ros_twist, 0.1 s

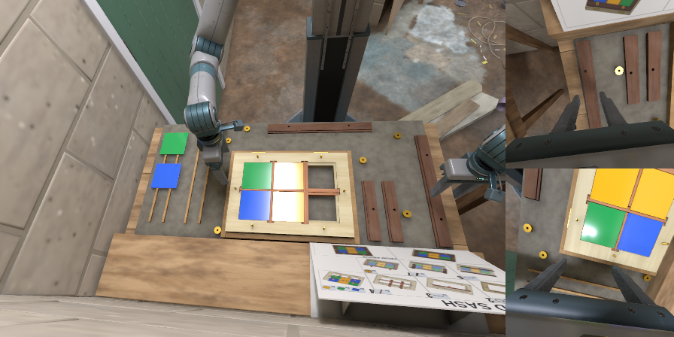R 486 -393 107, 0 0 -100, 99 10 0, 110. L 562 270 92, 0 0 -100, -1 -100 0, 49. Base. Camera 880 -162 881, -44 -15 -89, -8 99 -13

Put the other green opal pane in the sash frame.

right_twist: {linear: {x: -0.134, y: -0.240, z: -0.008}, angular: {x: 0.01, y: -0.01, z: -1.68}}
right_gripper: {position: 0.110}
left_twist: {linear: {x: 0.001, y: -0.004, z: 0.001}, angular: {x: 0.00, y: 0.00, z: 0.00}}
left_gripper: {position: 0.049}
cmd_vel: {linear: {x: 0.000, y: 0.000}, angular: {z: 0.00}}
